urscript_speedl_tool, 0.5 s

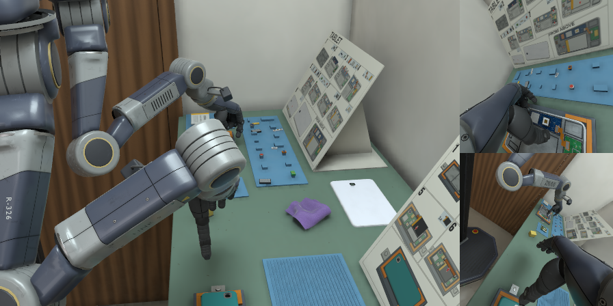R -52 444 629, -1 100 9, -5 -9 100, 96, tips 15 -12 123, 21 106 124, 4 106 125, -13 107 122, -28 104 102. L -18 516 1143, 1 100 2, -70 2 -72, 43, tips 15 -5 124, 15 -84 125, 6 -43 74, -10 -40 66, -22 -40 59. Base. Camera 559, -1 44 90, 100 3 0

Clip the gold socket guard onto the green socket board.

speedl(in_tool([0.000, 0.000, 0.000, 0.00, 0.00, 0.00]), a=5) # right
rq_move(0) # right
set_thumb([0.000, 0.000, 0.000]) # right
set_index([0.000, 0.000, 0.000]) # right
set_middle([0.000, 0.000, 0.000]) # right
set_ring([0.000, 0.000, 0.000]) # right
set_little([0.000, 0.000, 0.000]) # right
speedl(in_tool([-0.035, -0.083, 0.000, -0.01, 0.01, 0.27]), a=5) # left
rq_move(219) # left
set_thumb([0.000, -0.032, 0.000]) # left
set_index([0.000, 0.034, 0.000]) # left
set_middle([0.000, 0.000, 0.000]) # left
set_ring([0.000, 0.000, 0.000]) # left
set_little([0.000, 0.000, 0.000]) # left
set_base([0.000, 0.000, 0.000])
